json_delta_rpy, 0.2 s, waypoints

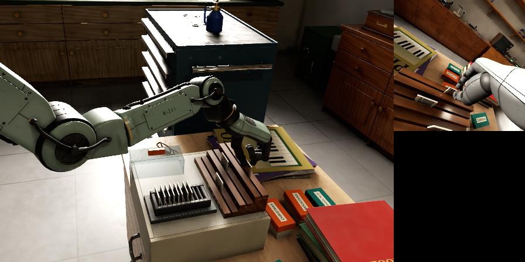R 722 332 222, 9 1 -100, 100 -1 9, 0, tips 20 44 148, 22 70 150, 8 52 89, -13 49 80. Base. Camera 416 -411 771, 17 84 -51, 98 -16 7

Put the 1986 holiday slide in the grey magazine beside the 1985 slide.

{"arm": {"position": {"x": -0.3, "y": -0.2, "z": -1.8}, "rotation": {"roll": 0.1, "pitch": -0.1, "yaw": 0.0}, "thumb": {"thumb_x": -0.1, "thumb_y": 2.1, "thumb_z": 0.0}, "index": {"index_x": 0.0, "index_y": -3.1, "index_z": 0.0}, "middle": {"middle_x": -0.3, "middle_y": -0.8, "middle_z": -0.7}, "ring": {"ring_x": 0.0, "ring_y": 0.0, "ring_z": 0.1}}, "base": {"forward": -0.1, "left": 0.0, "turn_left": 0.0}}
